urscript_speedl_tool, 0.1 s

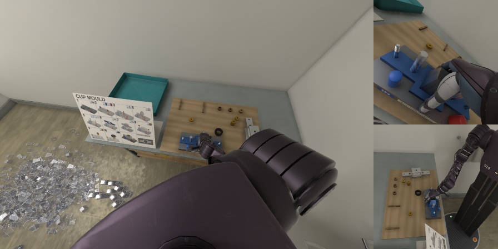R 80 697 253, -8 100 2, 15 -1 99, 81, tips 12 -11 103, 17 89 104, 3 90 105, -10 90 102, -24 88 86. Base. Head -28 62. Camera 749, 0 88 47, 100 0 0

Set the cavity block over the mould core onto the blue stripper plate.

speedl(in_tool([0.000, 0.000, -0.010, 0.00, 0.00, 0.00]), a=5)
rq_move(0)
set_thumb([0.000, 0.000, 0.000])
set_index([0.000, 0.000, 0.000])
set_middle([0.000, 0.000, 0.000])
set_ring([0.000, 0.000, 0.000])
set_little([0.000, 0.000, 0.000])
set_base([0.000, 0.000, 0.00])
set_head([0.00, 0.00])
